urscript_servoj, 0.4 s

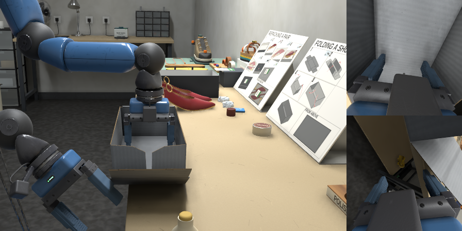R joints -7 -26 100 -25 -34 -56, 404 -228 777, 69 -15 -70, 69 -14 71, 93. L joints -23 18 74 0 -92 -67, 506 33 814, 0 0 -100, -100 0 0, 94. Torso joints 733. Camera 493 -896 1158, 7 96 -27, 100 -7 2
servoj([-0.1224, -0.4499, 1.7508, -0.4333, -0.5858, -0.9743]) # right
rq_move(2) # right
servoj([-0.4043, 0.3114, 1.2897, -0.0011, -1.6029, -1.1633]) # left
rq_move(0) # left
set_torso([0.733])

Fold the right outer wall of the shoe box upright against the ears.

servoj([-0.1152, -0.4947, 1.9397, -0.2385, -0.6877, -1.2358]) # right
rq_move(1) # right
servoj([-0.4050, 0.3095, 1.2627, -0.0014, -1.5735, -1.1630]) # left
